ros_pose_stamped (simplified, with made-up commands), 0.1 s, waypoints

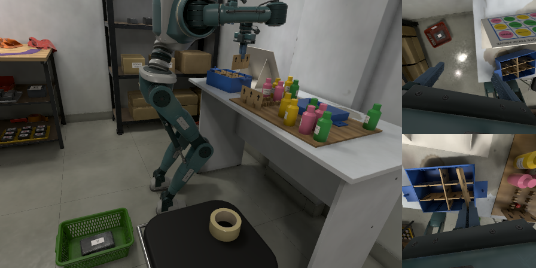R 375 -53 943, -1 1 -100, 44 -90 -1, 3. L 482 351 1108, 1 0 -100, -26 -97 0, 110. Base. Camera -321 -1284 1119, 33 84 -43, 94 -34 7
right_pose: {position: {x: 0.3752, y: -0.0533, z: 0.9435}, orientation: {x: -0.974, y: -0.225, z: 0.003, w: 0.004}}
right_gripper: {position: 0.0029}
left_pose: {position: {x: 0.4824, y: 0.3513, z: 1.1081}, orientation: {x: 0.992, y: -0.129, z: 0.006, w: 0.001}}
left_gripper: {position: 0.1100}
base: {forward: 0.0000, left: 0.0000, turn_left: 0.000}

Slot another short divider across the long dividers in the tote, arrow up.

right_pose: {position: {x: 0.3707, y: -0.0200, z: 0.9442}, orientation: {x: -0.990, y: -0.143, z: 0.003, w: 0.003}}
right_gripper: {position: 0.0000}
left_pose: {position: {x: 0.4823, y: 0.3513, z: 1.1081}, orientation: {x: 0.992, y: -0.129, z: 0.006, w: 0.001}}
base: {forward: -0.0001, left: 0.0001, turn_left: 0.000}
